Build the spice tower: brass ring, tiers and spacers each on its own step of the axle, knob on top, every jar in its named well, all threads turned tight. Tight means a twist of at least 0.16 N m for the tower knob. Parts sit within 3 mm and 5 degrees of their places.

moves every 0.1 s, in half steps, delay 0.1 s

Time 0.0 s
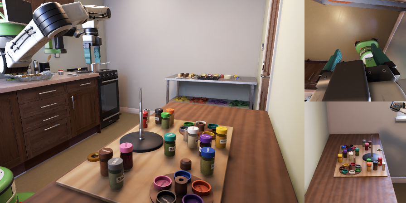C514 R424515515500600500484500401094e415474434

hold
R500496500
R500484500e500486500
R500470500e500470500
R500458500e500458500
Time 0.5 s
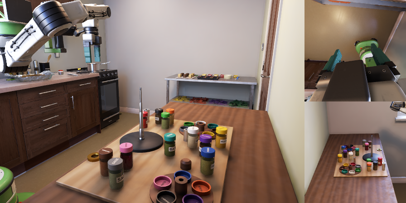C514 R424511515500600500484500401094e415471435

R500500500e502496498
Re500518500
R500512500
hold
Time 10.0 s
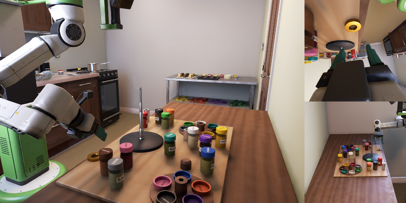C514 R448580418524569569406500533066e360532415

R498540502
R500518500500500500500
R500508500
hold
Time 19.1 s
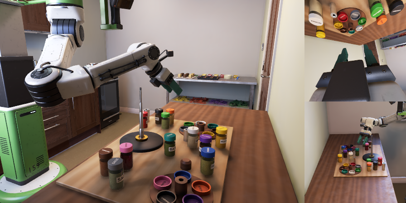C514 R529545468562569538448500586048e430525395

R588556536
R586560536
R583566534
R577574531
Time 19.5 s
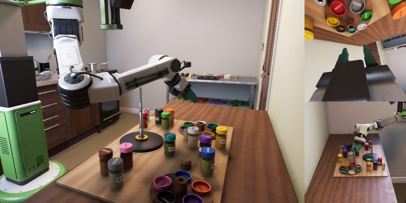C514 R550559477562569538448500586048e446529404

R563582526
R548584520
R525568509
R508546501
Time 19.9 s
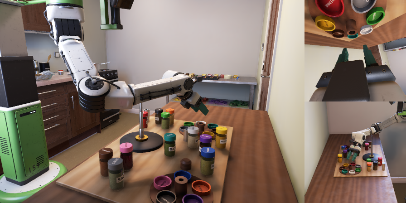C514 R558573481562569538448500586048e453535412

R500524496
R500512498
hold
hold
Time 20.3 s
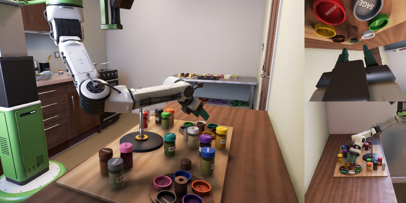C514 R559576480562568538448500586048e453536412

R498500500
hold
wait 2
R498510500
R498522500
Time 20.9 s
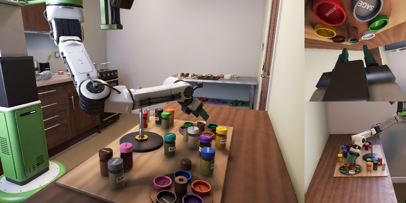C514 R558577480562568537448500586048e452536413

R498538498
R500548498
R500542500
R500528502500500500478
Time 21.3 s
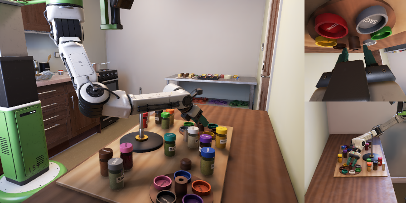C514 R558586480562568538448500586048e451540415

R498516500
R500508500
R500502500
hold
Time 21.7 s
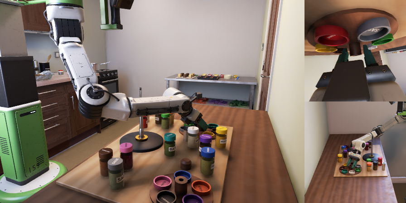C514 R558588480562569537448500586044e451541415

hold
hold
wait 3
R500486500500500500490
R500468500
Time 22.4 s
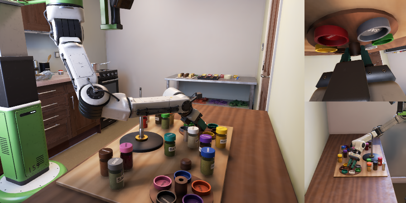C514 R558588480562569537448500586033e451540415

R498438498
R492416497
R485400494500498498500
R475398491502494498500
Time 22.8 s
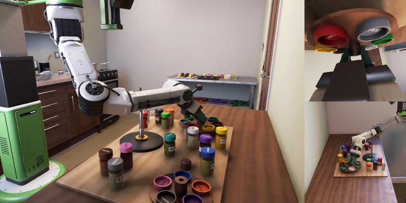C514 R557574480562569537448500586033e451535410

R464400484502492500500
R454406481500490500500
R444412477500488500500
R437418474500486500500
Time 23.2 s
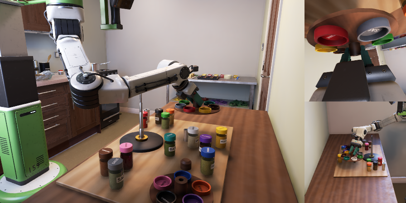C514 R549554476560568541443500582033e447526402

R431424472500486500500
R425428469500484500500
R421434467500484500500
R417440466502484500500
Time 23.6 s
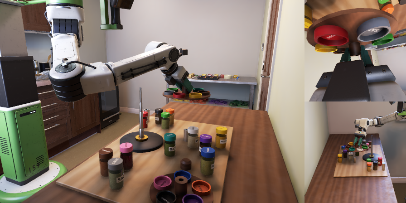C514 R534538470556568547435501576033e435519393

R415444466502482500500
R414446464500482500500
R412450464500482500500e423494487
R410454463502482500500
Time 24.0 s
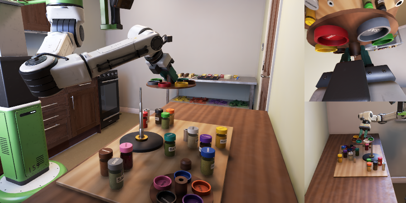C514 R513525461549568554425500566033e419516389

R408460461502480500500
R408470461500480500500
R418492464500484500500
R435514472500486500500
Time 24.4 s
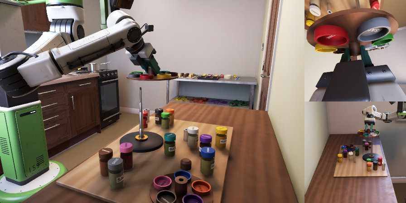C514 R496519454542568560418501557033e402517389

R462524483
R483526494502496500500
R494518497
hold
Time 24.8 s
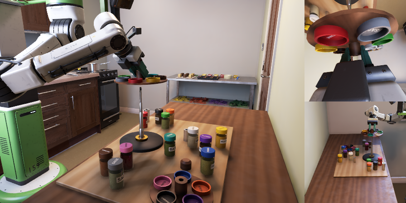C514 R489524451538568562415500552033e395522393

R500500500
hold
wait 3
R500512498
R498528498
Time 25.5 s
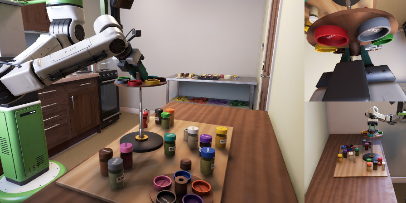C514 R489526451538568562415500552033e395522393

R498550500
R500566500
R500576500
R500576498
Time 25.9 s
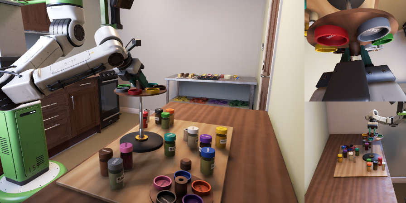C514 R489537451539568563415500552033e391531399

R498576500
R498576500
R500576500
R500576500
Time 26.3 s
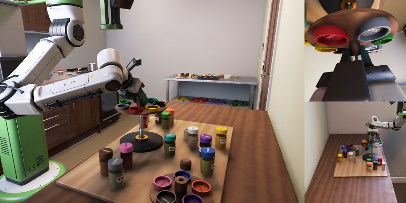C514 R489556451539568563415500552033e387539406

R500574500e488532533
R498568500e490528531
R500554498e493520521
R500538498e496512514
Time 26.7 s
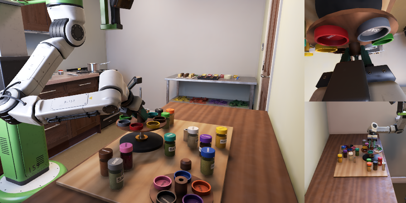C514 R489570451538568563415500552033e385545412

R500530500e497508512
R498530500e497508512
R498534500e497510512
R500536500e499512512
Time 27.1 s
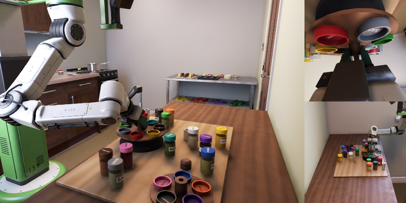C514 R488578451538568563415500552033e384547415

R500528500e499508510
R500518500500500500515e499504506
R498508500e500502502
R500502500
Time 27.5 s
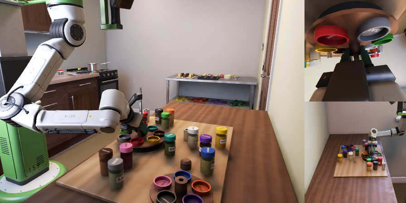C514 R489582451538568563415500552033e384548416

hold
hold
hold
hold
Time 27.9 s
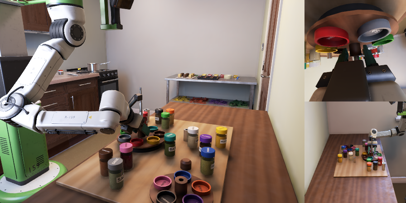C514 R489582451538568563415500552048e384548416

hold
R500486500
R500468500
R498440500
R496418496498500502500e507474471
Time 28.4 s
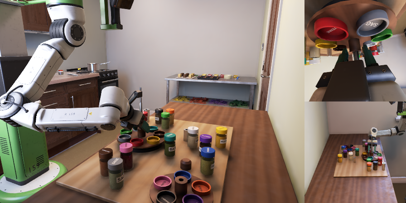C514 R488573451538568562415500552048e384546413

R488410482494496503500
R478414465489490507500
R469432440483484510500
R463454421477480511508
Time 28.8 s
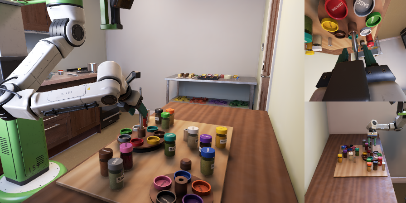C514 R483557441529576557411500545048e386534402

R464472411472480513500
R468482408472480513500
R473490406473480511500e508436467
R477496405471478511500e509444473
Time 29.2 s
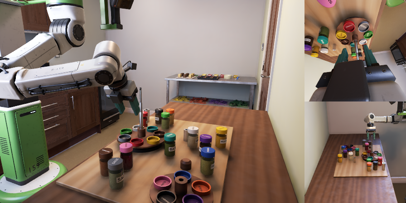C514 R477554421514589544405500531056e387518393

R483502403471478509500e511444475
R487504402471480509500e511444477
R489506402469480506500
R493510403469480504500
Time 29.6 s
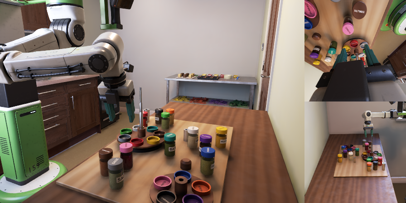C514 R474555400504597525401500516056e389506388

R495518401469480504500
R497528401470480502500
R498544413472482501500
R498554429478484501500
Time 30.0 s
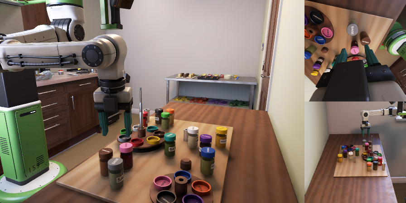C514 R474561382500600507400500503056e391500386

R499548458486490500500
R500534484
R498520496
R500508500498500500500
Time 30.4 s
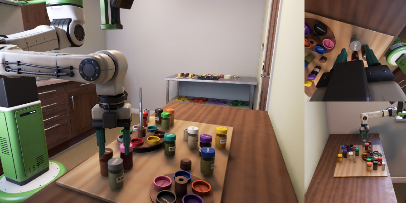C514 R474569376500600500400500498056e392502386

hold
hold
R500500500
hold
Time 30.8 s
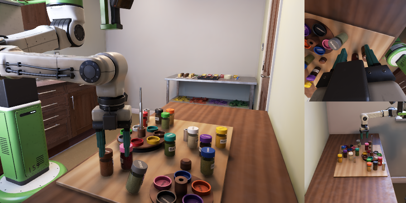C514 R474569376500600500400500498056e392502386

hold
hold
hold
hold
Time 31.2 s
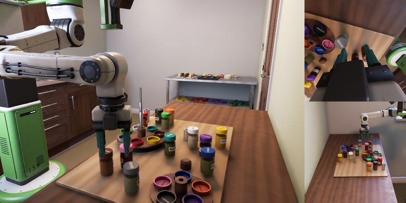C514 R474569377500600500400500498056e392503386

hold
R500484500
R504470496500498500500e504490496
R521460490500492500500
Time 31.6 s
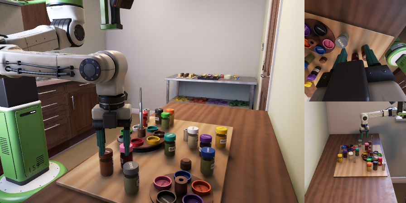C514 R474566376500600500400500498056e392501386

R538466484500484500500
R547492479500478500500
R547522479500478500500
R534536486500486500500
